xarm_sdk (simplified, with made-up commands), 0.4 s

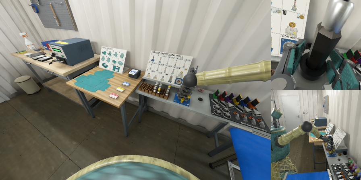R 809 -384 198, 77 -45 -45, -51 -86 -1, 57. Base. Camera 135 8 614, 76 8 -65, 11 -99 0
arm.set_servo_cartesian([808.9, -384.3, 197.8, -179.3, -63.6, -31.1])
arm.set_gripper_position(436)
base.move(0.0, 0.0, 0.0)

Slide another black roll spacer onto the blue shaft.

arm.set_servo_cartesian([807.8, -383.6, 195.5, -179.2, -63.5, -31.2])
arm.set_gripper_position(574)
base.move(0.1, 0.0, 0.0)
